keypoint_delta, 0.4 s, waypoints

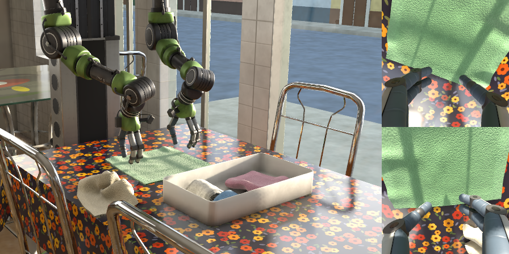R -188 561 1701, 0 100 0, 55 0 -84, 51, tips 0 -35 145, 12 34 146, -12 33 146. L -17 554 1842, 2 100 -4, -79 4 62, 52, tips 0 35 145, 12 -33 147, -12 -34 147. Base. Camera 1391, 0 26 97, 100 -2 0

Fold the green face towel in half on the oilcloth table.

R500503499495500503505500499t500499500i500500500m500500500 L508513493521501503487497483t500500500i500499500m500500501 B500500500
